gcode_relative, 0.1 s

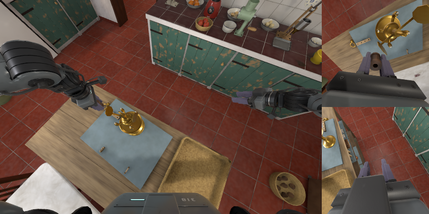R 471 -403 343, 45 46 -77, 71 -70 0, 36. L 411 293 380, 1 0 -100, -91 -40 -1, 28. Base. Head 0 69. Camera 216 0 852, 36 0 -93, 0 -100 0

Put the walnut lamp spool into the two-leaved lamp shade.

T2 G91 G1 X-6.8 Y-22.8 Z1.3 A0.1 B0.1 C-2.0 S0.3
